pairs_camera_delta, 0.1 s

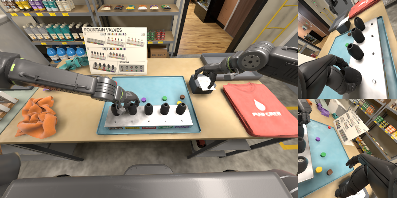R 255 -80 501, 0 60 80, -58 -65 49, 65, tips 12 0 104, 20 78 106, 6 78 105, -8 34 56, -18 33 50. L -85 44 517, -10 65 76, -70 49 -51, 37, tips 12 -16 104, 19 -66 105, 5 -64 105, -8 -36 47, -19 -35 43. Base. Head -1 53. Camera 527, 0 -60 -80

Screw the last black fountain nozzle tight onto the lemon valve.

R: position x=+0 y=+0 z=+0 grip=+1 thumb thumb_x=-1 thumb_y=+0 thumb_z=+0 index index_x=+0 index_y=+1 index_z=+0 middle middle_x=+0 middle_y=+0 middle_z=+0 ring ring_x=+0 ring_y=+0 ring_z=+0 little little_x=+0 little_y=+0 little_z=+0 | L: position x=+1 y=+0 z=+1 rotation rx=-0.1 ry=+17.9 rz=+23.1 grip=-15 thumb thumb_x=+2 thumb_y=-11 thumb_z=-2 index index_x=+0 index_y=+8 index_z=-1 middle middle_x=+1 middle_y=+6 middle_z=-2 ring ring_x=+0 ring_y=+0 ring_z=+0 little little_x=+0 little_y=+0 little_z=+0 | base forward=+0 left=+0 turn_left=+0.0
